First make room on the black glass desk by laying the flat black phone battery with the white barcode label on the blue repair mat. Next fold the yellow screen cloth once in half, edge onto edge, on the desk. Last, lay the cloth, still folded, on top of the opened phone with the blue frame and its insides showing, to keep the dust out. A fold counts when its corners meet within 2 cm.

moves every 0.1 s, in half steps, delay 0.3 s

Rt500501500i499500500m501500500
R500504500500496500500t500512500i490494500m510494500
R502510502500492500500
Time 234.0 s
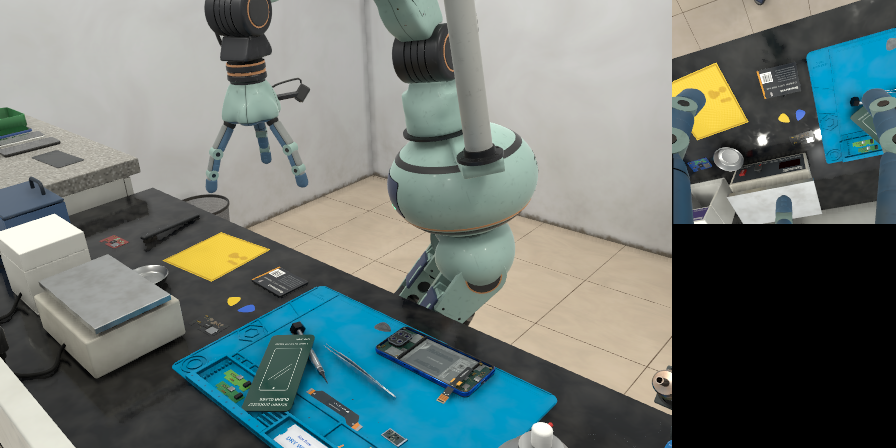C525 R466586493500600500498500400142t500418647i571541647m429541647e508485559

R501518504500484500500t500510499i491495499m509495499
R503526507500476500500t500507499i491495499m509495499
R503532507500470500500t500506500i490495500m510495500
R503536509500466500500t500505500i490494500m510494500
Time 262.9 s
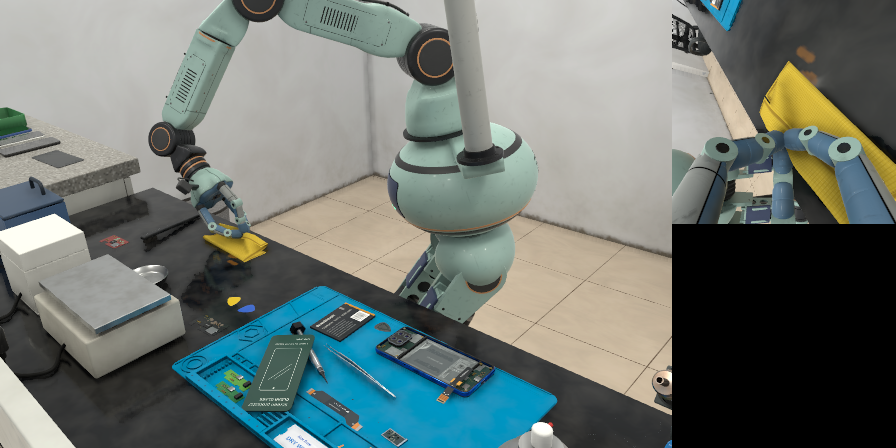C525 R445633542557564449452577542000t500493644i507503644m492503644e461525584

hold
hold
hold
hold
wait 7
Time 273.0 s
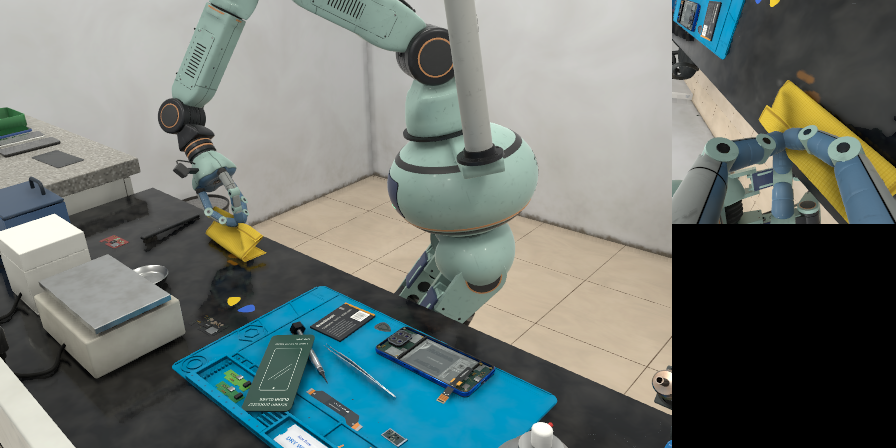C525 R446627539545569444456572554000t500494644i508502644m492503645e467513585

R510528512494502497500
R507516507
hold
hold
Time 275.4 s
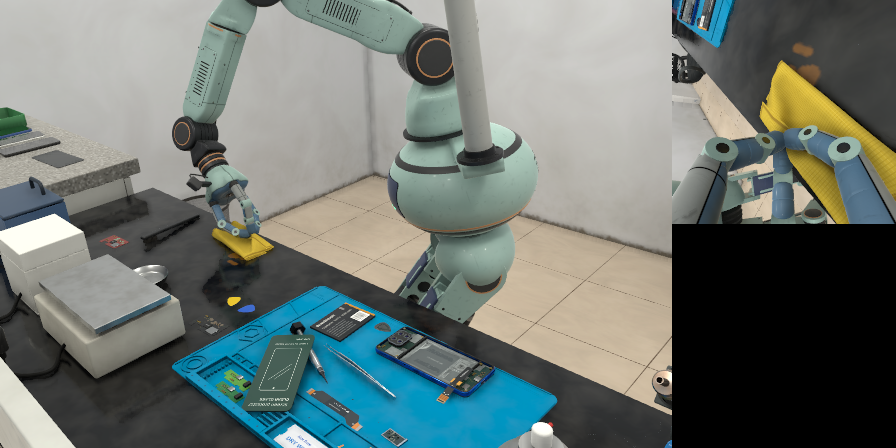C525 R449634542546566441460575552000t500493644i508503645m492503645e464518587

hold
hold
hold
hold
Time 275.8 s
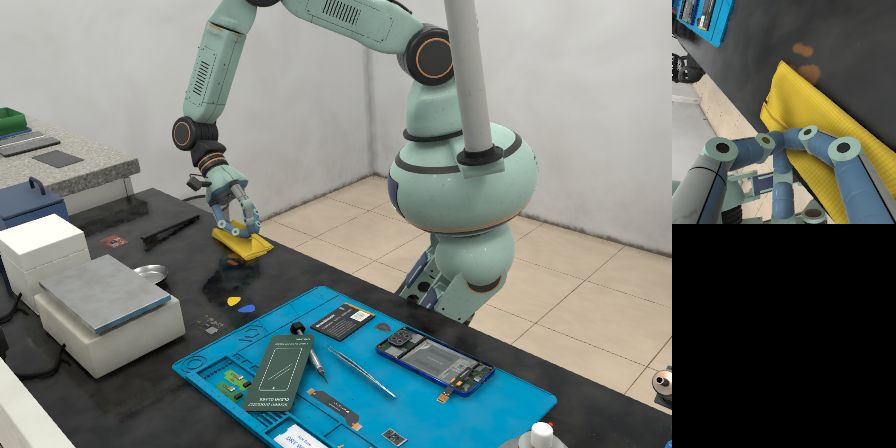C525 R449634542546566441460575552000t500493644i508503644m492504645e464518587

hold
hold
hold
hold
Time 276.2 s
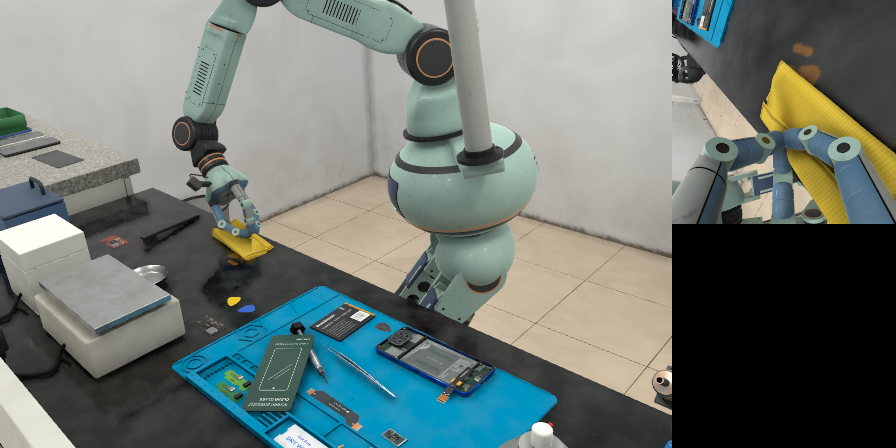C525 R449634542546566441460575552000t500493644i508503645m492504645e464518587

hold
hold
hold
R500506502498502498500
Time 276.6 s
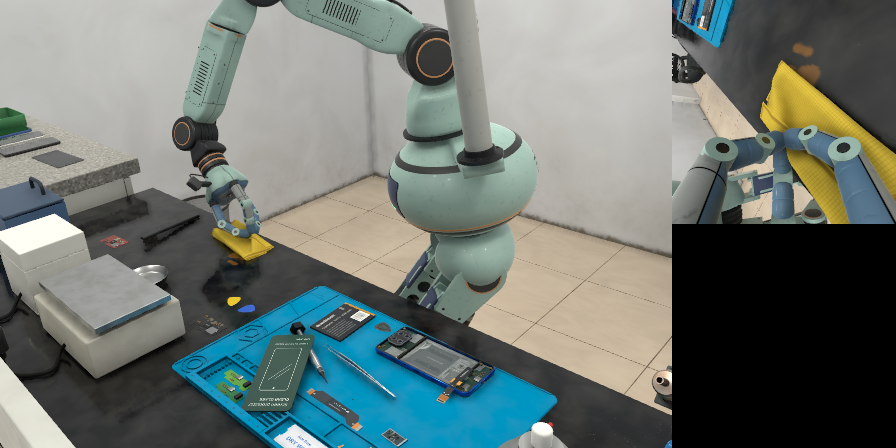C525 R449634542546566441460575552000t500493644i508503644m492504645e464518587

R501510504496502497500
R501506506t500501500i495499498m506498497
R501498504t500494502i502503501m498502500
R504494503t500490502i507506502m493505501
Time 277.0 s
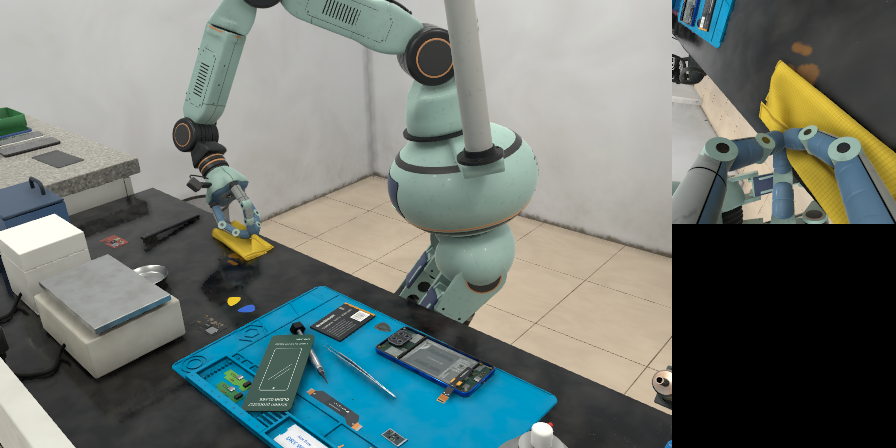C525 R449635543546564439461576551000t500493644i508503644m492504645e464519588

R506494503t500490502i508506502
R505492505t500492501i508505502m492505502
R504488503i505503500
R502478500
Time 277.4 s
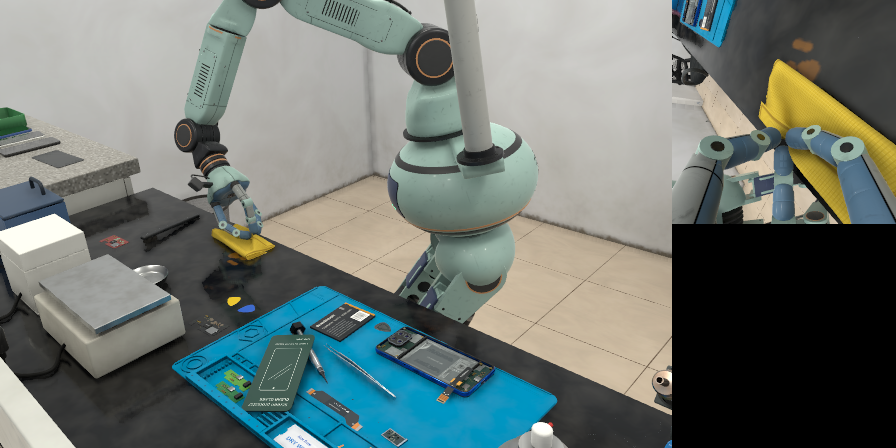C525 R450634543546564439461577551011t500486646i511506646m489506645e464519588

R500466498m499501500
R505452491500498500500
R511444479500496498500t500498500i502501501m498501500
R512452474500496498500
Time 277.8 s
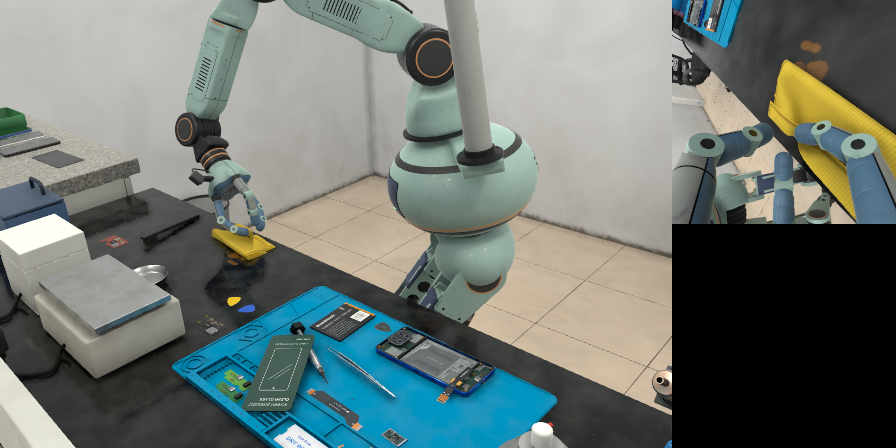C525 R450629544546564439461576551024t500480647i517510646m483510647e466514588

R510470475500496500500i501501500
R506486487
R503496496
hold
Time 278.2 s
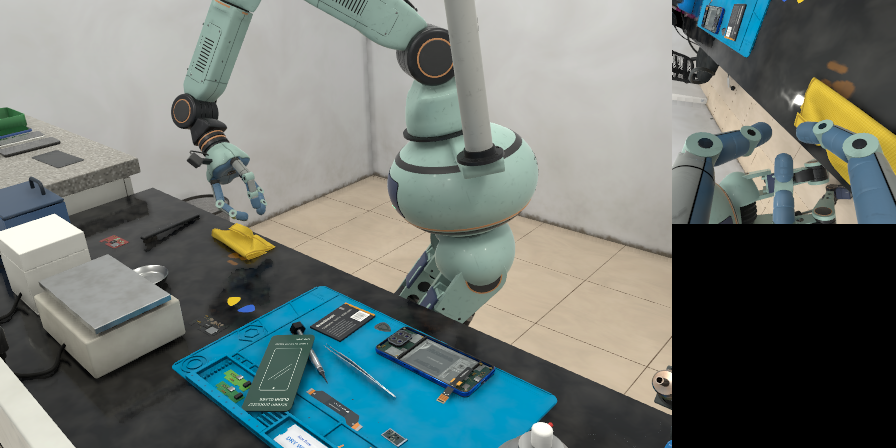C525 R452620540548565441460576551027t500479647i519511647m481511647e470508587

hold
R500508490
R500520476
R500532462
R499540451498498500500
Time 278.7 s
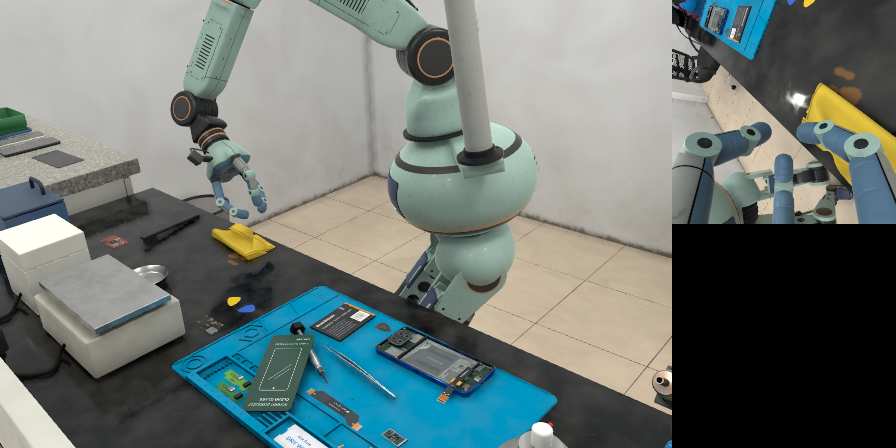C525 R453619538548564441459576550028t500478647i519511646m481511647e471507585

R499544451
R499542457
R500534476
R500528490
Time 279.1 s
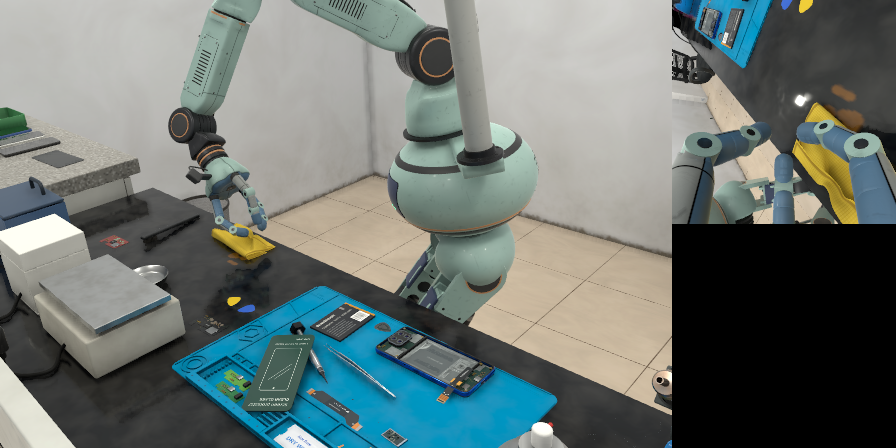C525 R453626529549564441459577549028t500478647i519511646m481511647e468512581

R500516498
hold
hold
hold
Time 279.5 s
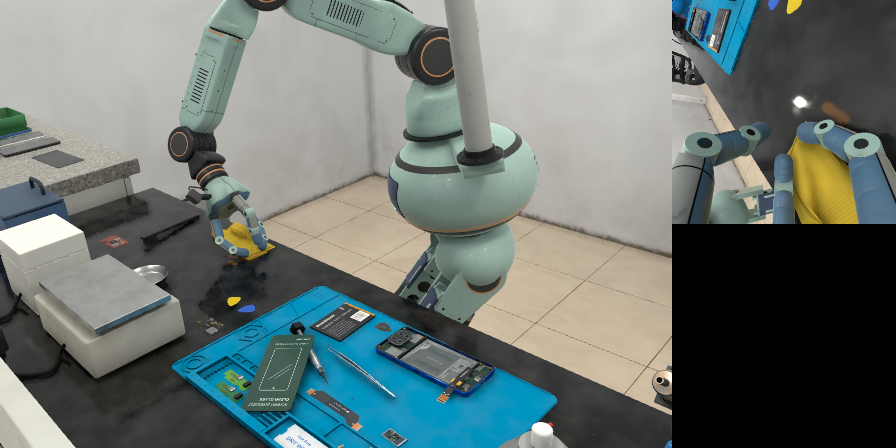C525 R453634525549564441459577549028t500478647i519511646m481511647e465520577

hold
hold
hold
R500502500
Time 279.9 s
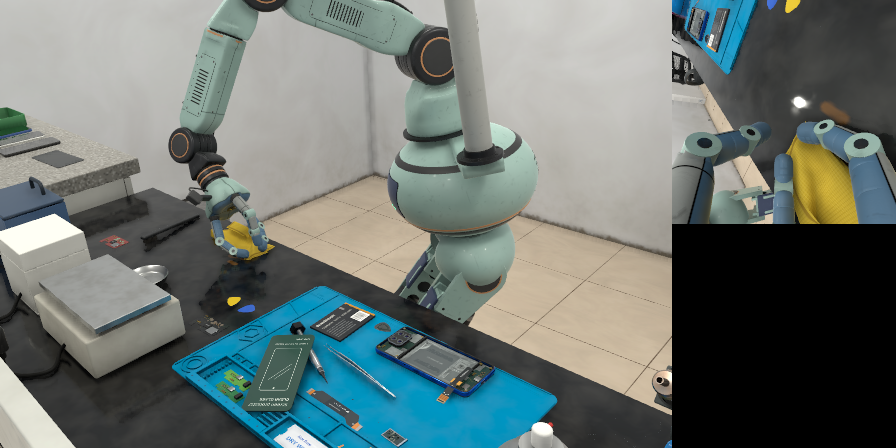C525 R453634525549564441459577549028t500478647i519511646m481511647e465519577

R500504500
R500504500
R500504500
R500504500
R500506500t500501499m501500499
R500506502t500505499i496498499m506498498
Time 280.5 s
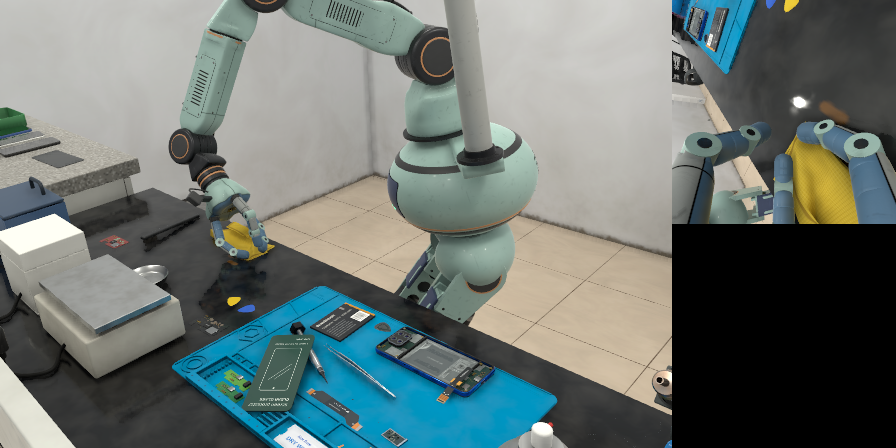C525 R453634525549564441459577549028t500478647i519511646m481511647e465520577

R498506502t500503500i497500501m503500500
R498506502t500502500i498501500m503500500
R497506504t500501500i498501501m501501501
R497506504t500502499i498501500m502501500
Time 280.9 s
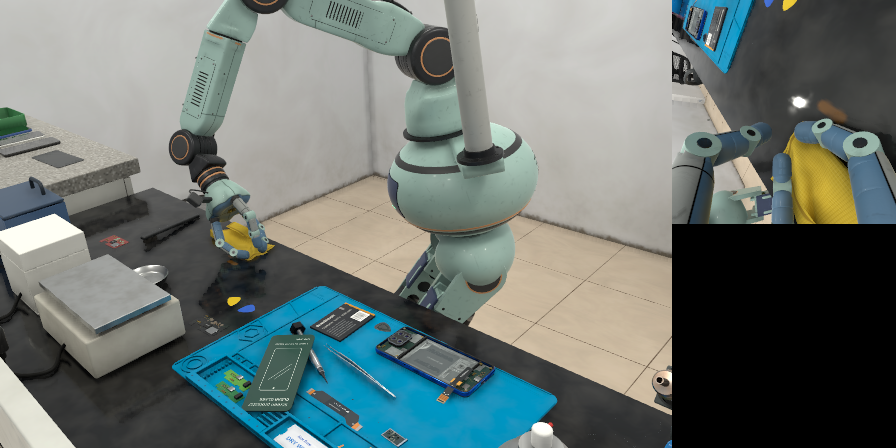C525 R453635525549564441459577549024t500480646i518508646m482508645e465520577

Rt500504499i496501499m504501499
R498504502t500505499i495501499m505501499
R498504502t500504499m504501499
R498504502t500503499i496501499m503501499
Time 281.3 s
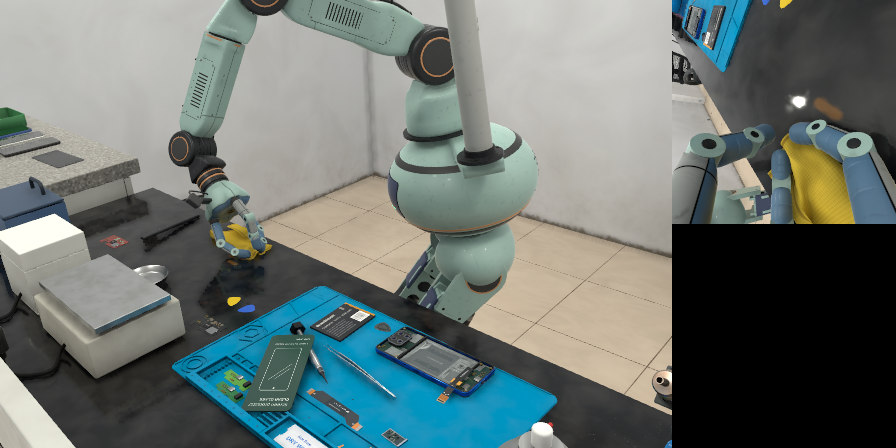C525 R452636525549564441459577549016t500483646i515505645m486505645e464521577

Rt500498502i502504503m498503503
Rt500499501i501503502m499503502
Rt500502499i498501500m502501500
Rt500499501i503504503m497504503
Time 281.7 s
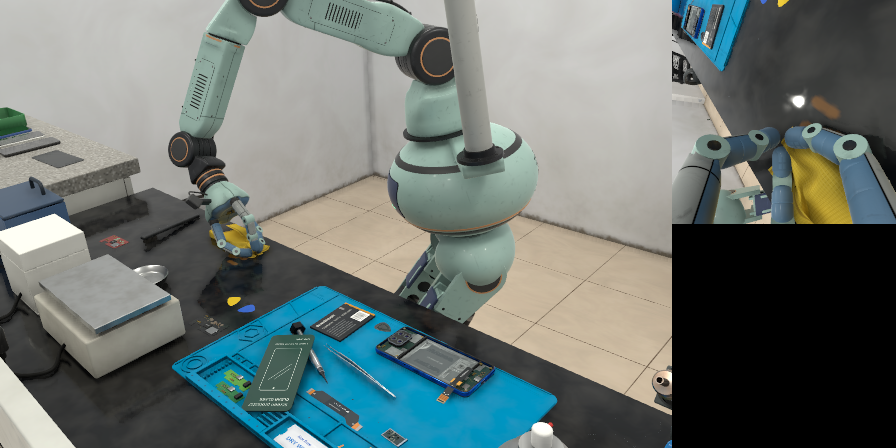C525 R452636526549564441459577549007t500487645i510504643m490504643e464522577

Rt500498501i504505504m496505504
Ri505506504m495506504
Ri506507504m495507504
Ri506508503m494507503
Rm494508504
Ri506509504m493509504
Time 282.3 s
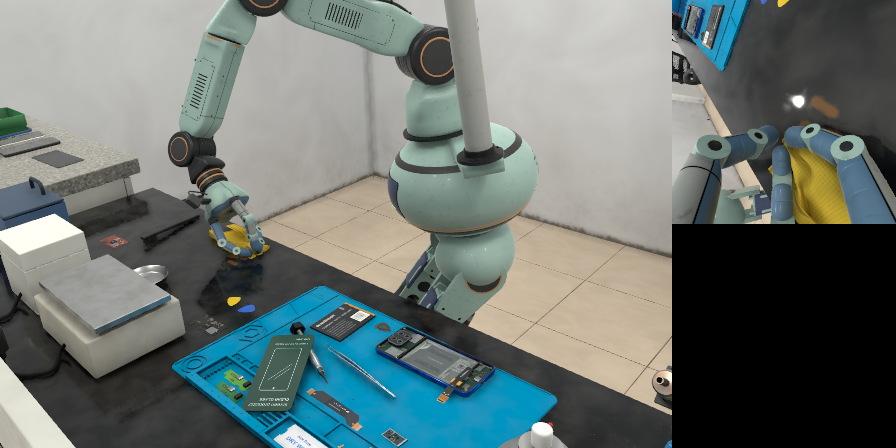C525 R452636526549564441459577549009t500485647i510504645m490504645e464522577

Rt500505500i498502502m501502502
Ri497501501m503501501
Rt500505500i496500501m503500501
Rt500505500i496500501m504500501
Rt500505500i496500501m504500501
Rt500506499i495500500m505500500
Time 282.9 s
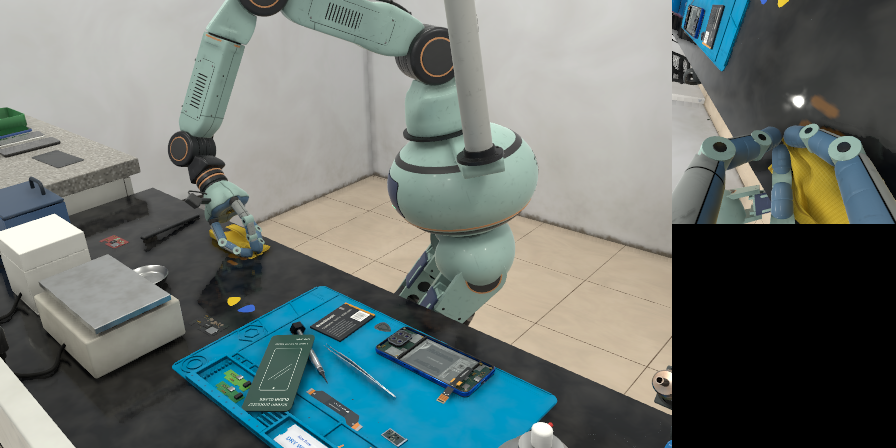C525 R452636526549564441459577549004t500489647i509503646m491503646e464521577

Rt500507499i494499500m506499500
Rt500508498i493499499m507499499
R500496498t500509498i492499499m508498499
R500482498502502500500t500509496i491498496m509498496
R500466498t500511494i485494492m514494492
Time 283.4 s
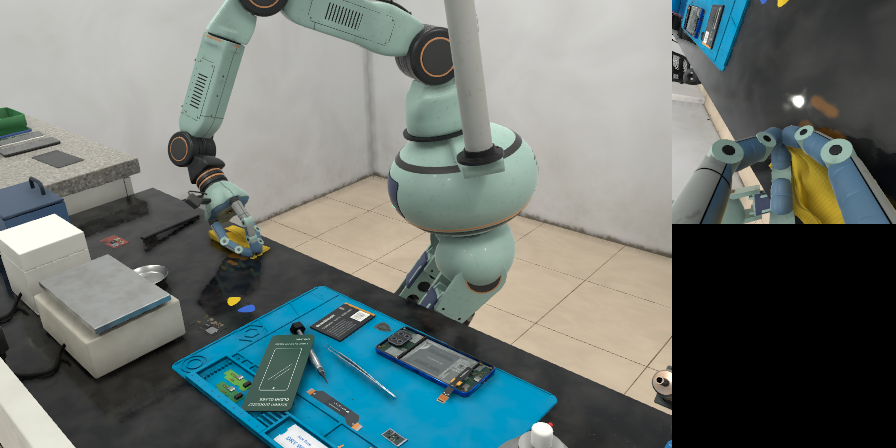C525 R452636526549564441459577549000t500491649i508501648m492501648e464522577

R500452498t500513493i481491489m518491489
R500446498
R503450496
R503464496
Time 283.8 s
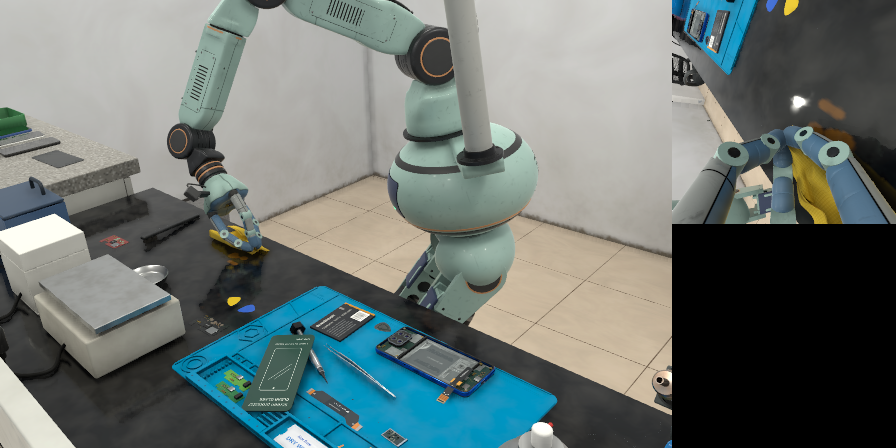C525 R452631526548564441459577550000t500495648i507503649m493503649e466518578

R502484498
R500496500
hold
hold
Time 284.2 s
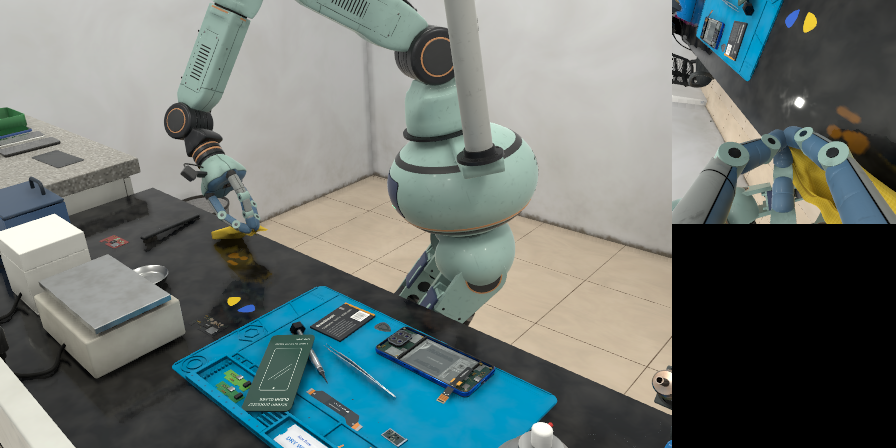C525 R452621525548564441459576550000t500495648i507503650m493503649e470510578

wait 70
R503486496
R505472493
R510456489
R510446487
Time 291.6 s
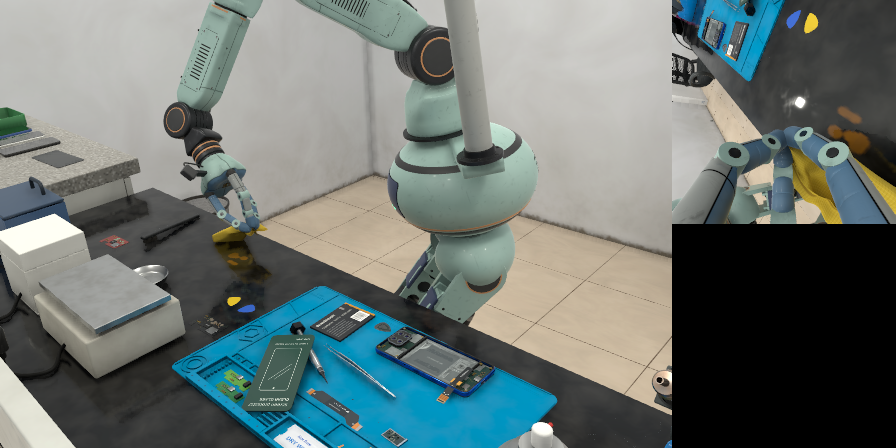C525 R453620525549564441459577550000t500496648i507503650m493503649e471510578

R512440486
R515440482
R520442475
R526450466500498500500
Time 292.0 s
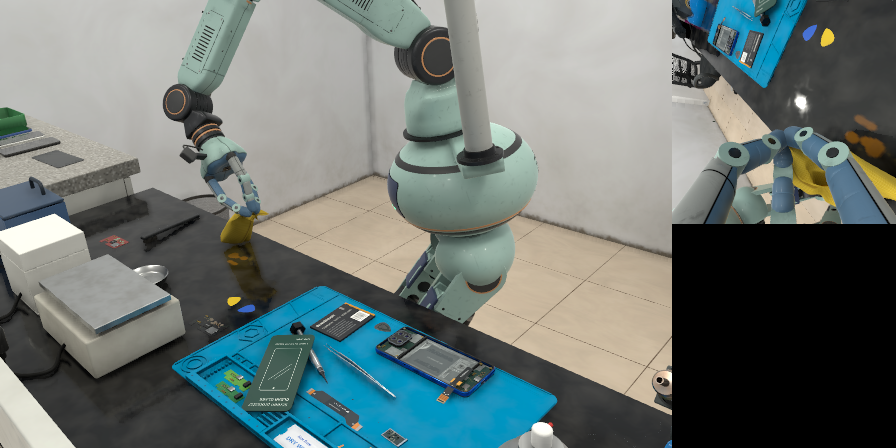C525 R454611523548564441459576550000t500496648i507503650m493503649e475504578

R534462451
R544472436498496498500
R552486427498496498500
R555494421
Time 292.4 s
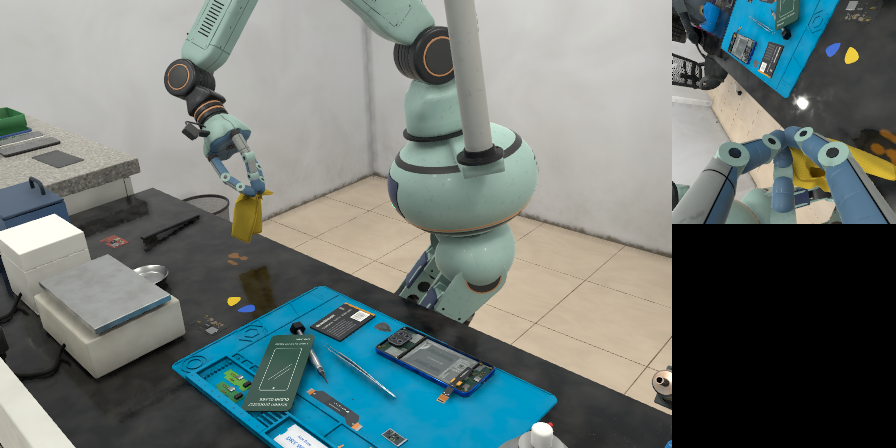C525 R461598515548565441459576550000t500496648i507503650m493503649e485494576

R557498420500498500500
R557498422500496500500
R555498421
R555498421498498500500
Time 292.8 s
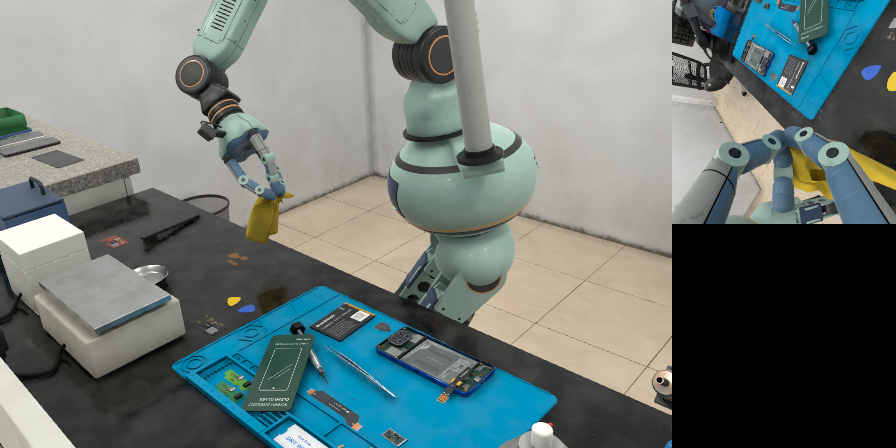C525 R471596500550564442458577549000t500496648i507503650m493503650e488493571

R557498422498498500500
R557500420500498500500
R555498421500496500500
R555498421
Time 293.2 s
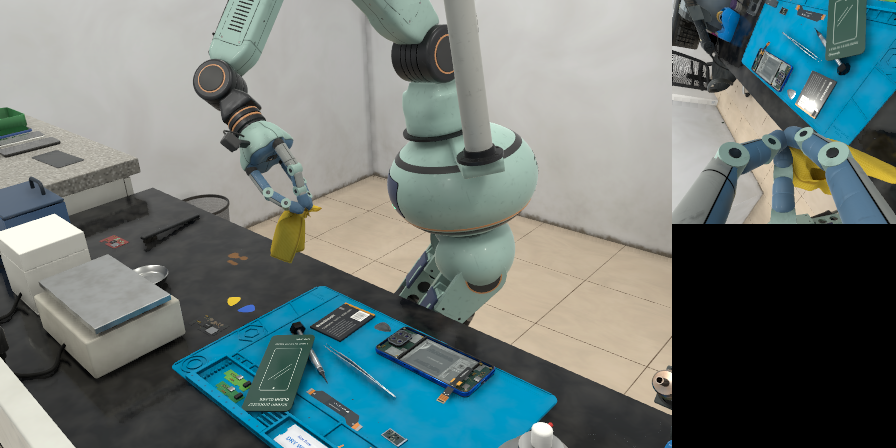C525 R484596483552564444457577548000t500496648i507503650m493503650e493493562

R555498421498498500500
R557498422
R554500423498498500500
R554500427
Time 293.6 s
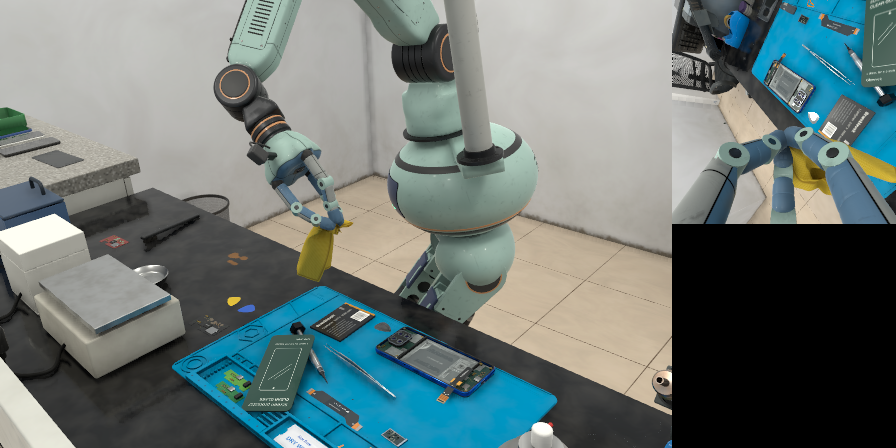C525 R498596464554564445456576547000t500496648i507504650m493503650e499495551

R553500431
R552502437
R549504445
R544502448
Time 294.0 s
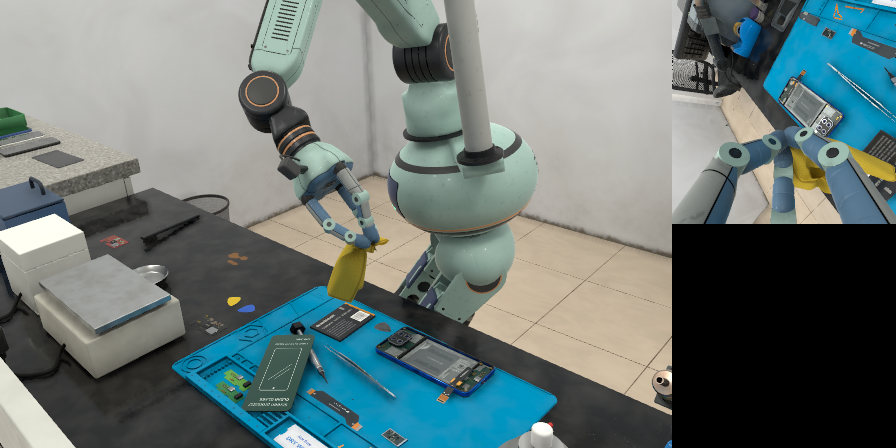C525 R508596449554564446455577546000t500496648i507504650m493504650e502498543

R534502461500500500500
R524502473
R512502486
hold
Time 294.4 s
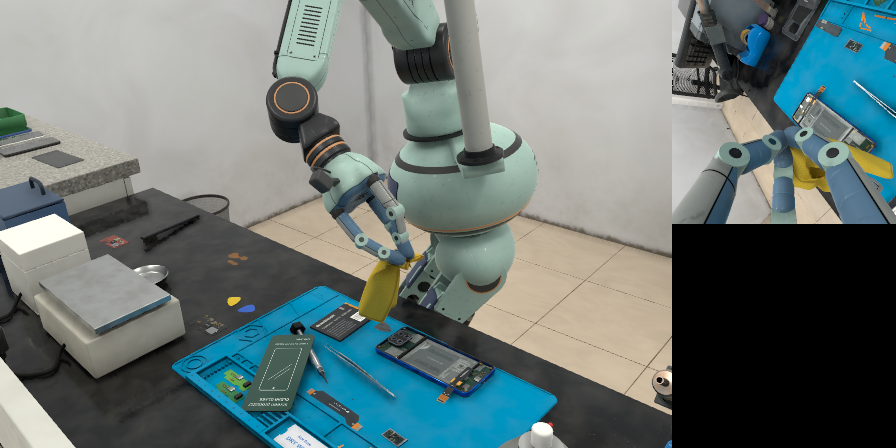C525 R519596438554564446455577546000t500496648i507504650m493504650e507501536

hold
hold
hold
hold
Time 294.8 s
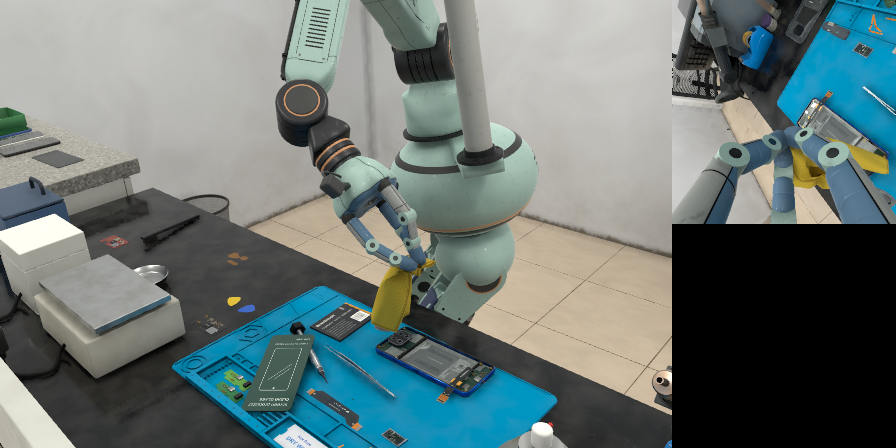C525 R521597435554564446455577546000t500496648i507504650m493504650e509503534

hold
hold
hold
hold
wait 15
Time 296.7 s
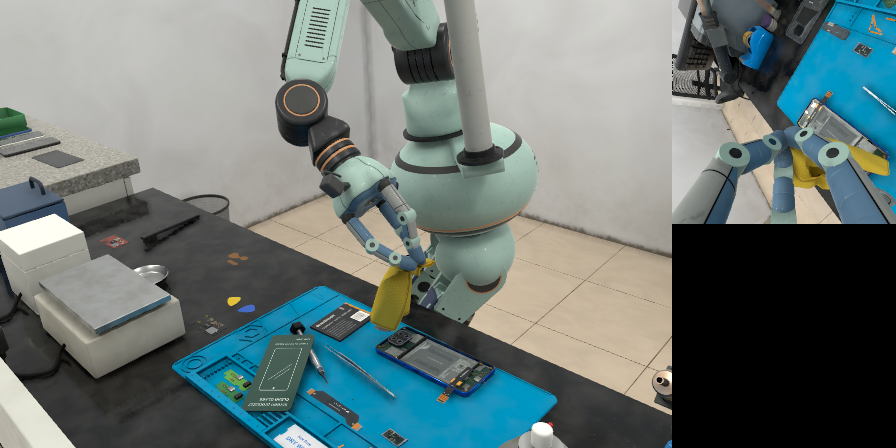C525 R521597435554564446455577546000t500496648i507504650m493504650e509503534

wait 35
R500500502
R498506510
R497514518500500502500
R496518524
R498520526
R504524515
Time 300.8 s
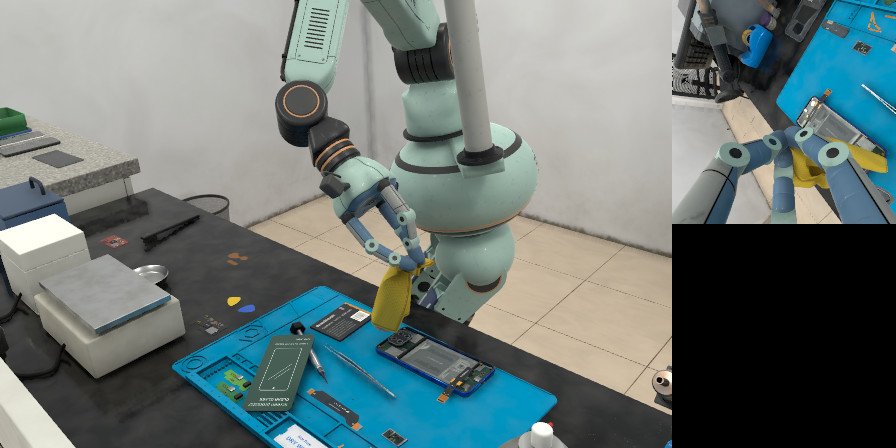C525 R521598436554564446455577546000t500497647i507504650m493504650e509502534

R510526500500498500500
R515526484
R516522472
R519522467
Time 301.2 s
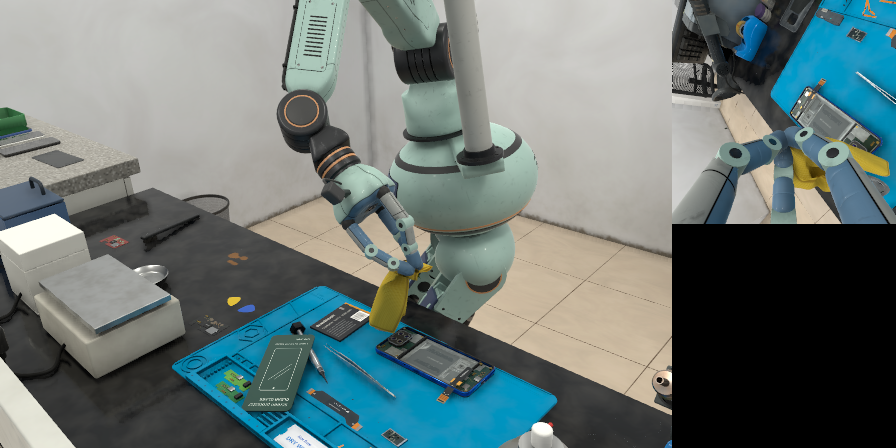C525 R521602440554564446455577546000t500497647i507504650m493504650e508502535

R522524465
R524530465
R523532467
R521534469
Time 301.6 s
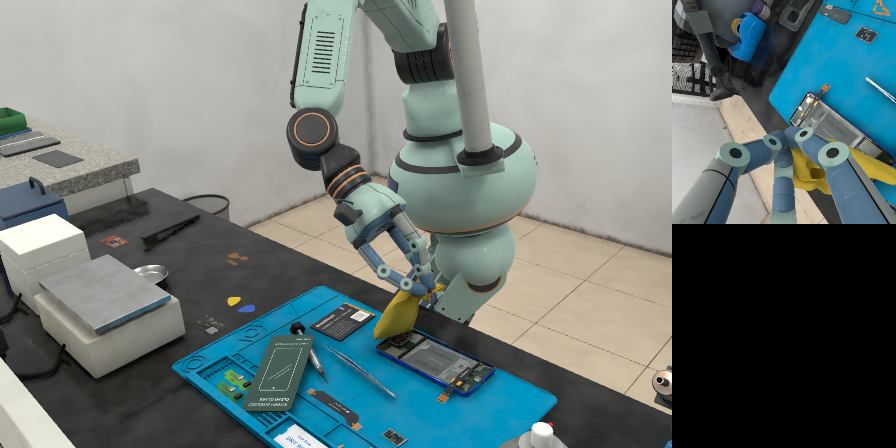C525 R525607434554565446454576545000t500497647i507504650m493504650e509507530

R520536473
R518540478
R515538482
R515538484
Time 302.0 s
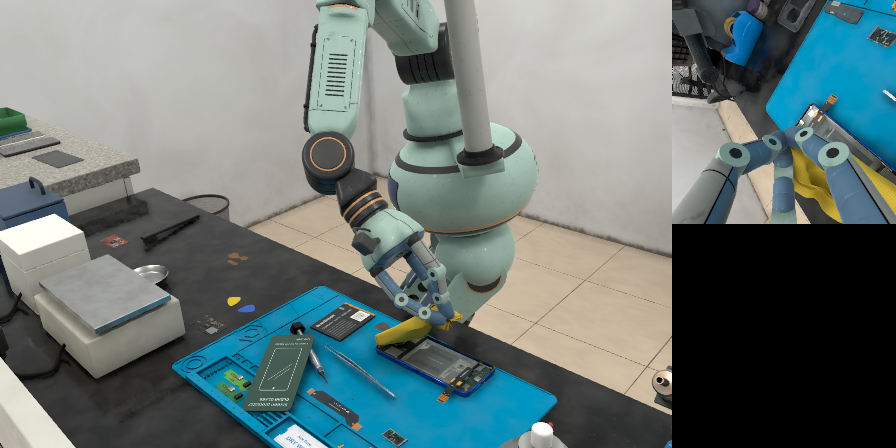C525 R530615427554565446454576545000t500497647i507504650m493504650e511514524

R512538488
R509536491
R507530491
R507526493
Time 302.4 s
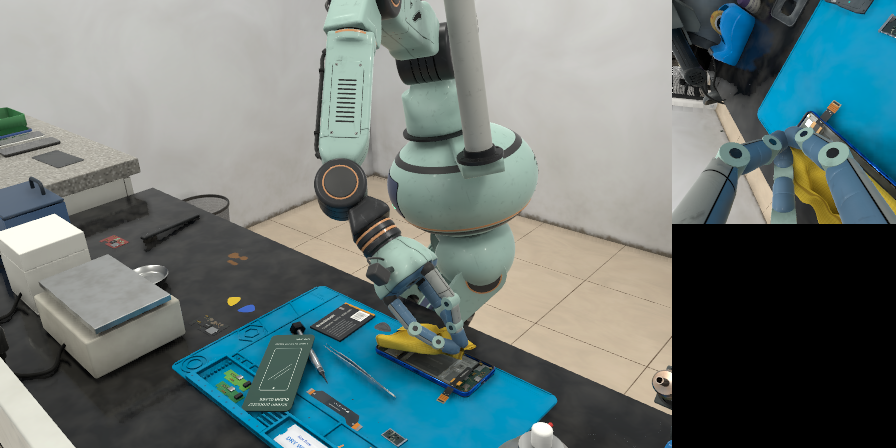C525 R534623423554565446454576545000t500497647i507504650m493504650e512521519

R505524495
R503514496498502500500
hold
hold
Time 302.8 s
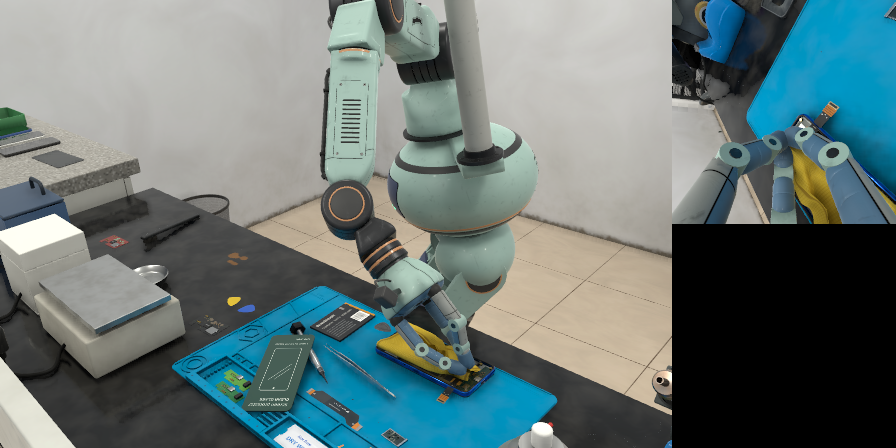C525 R535630422554564446454576545000t500497647i507504650m493504650e513527516

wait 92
R500502500t500510494i482490489
R502504498t500506496i487493492m513493492
R502500498t500492499i501501496m499501496
R503496496t500496500i499500497m501500497
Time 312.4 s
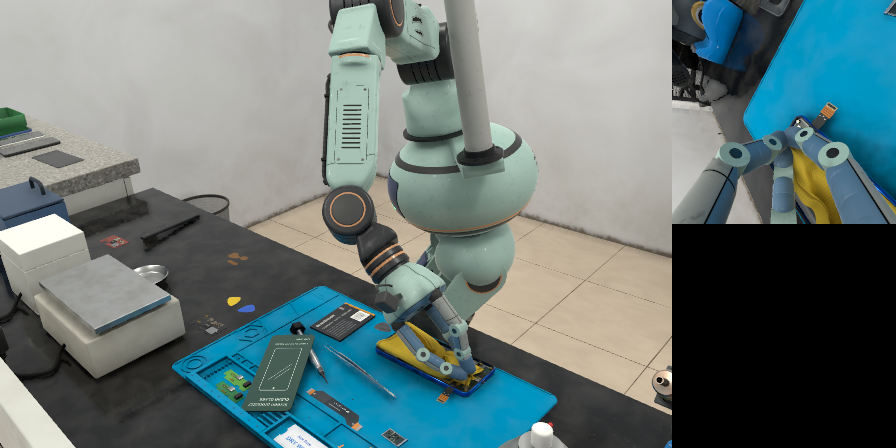C525 R535631421554564445455577545000t500497647i507504650m492504650e513528515

Rt500485500i510506497m490506497
R502498498t500494501i503502499m497502499
R502496498t500487500i511506500m489507500
R502496498t500496500i504503500m496503500
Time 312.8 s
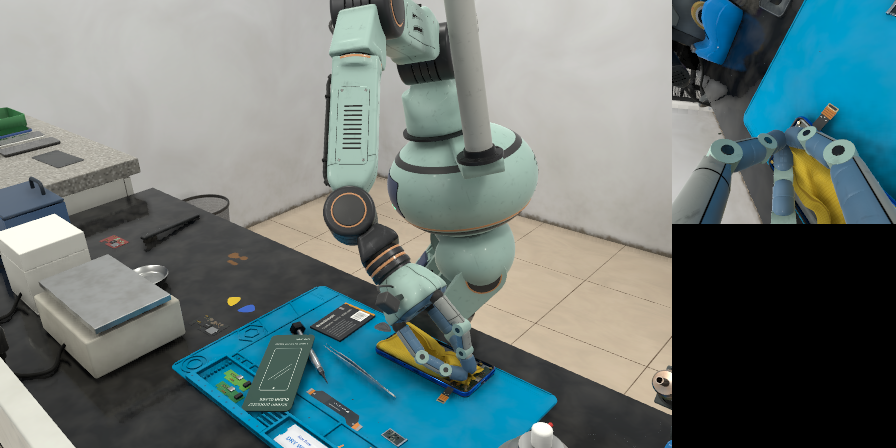C525 R536631421554564445455577545001t500493646i508504648m492504647e513528515

R502496498t500492500i507504500m493504500
R502494498
R500482498i504502500
R500468502
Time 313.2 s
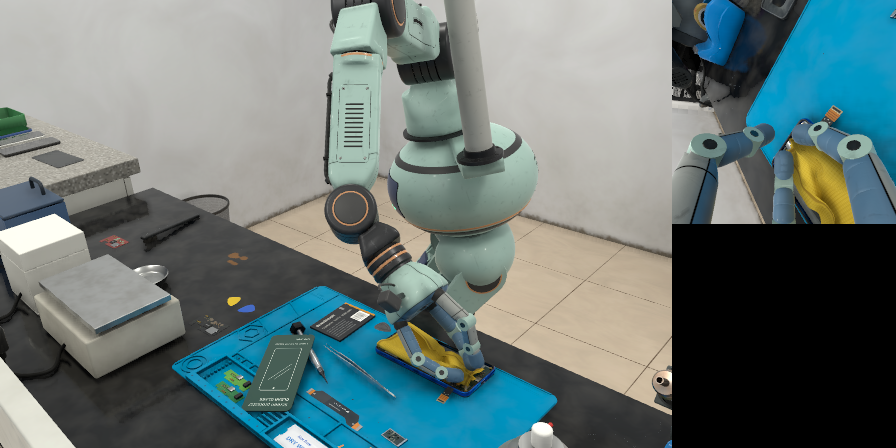C525 R536630421554564445455577545022t500480647i516509647m484510646e513528515

R498450516
R495442534t500506500i496497500m504498500
R488460563
R485490587502498500500t500506500i495497500m504498500
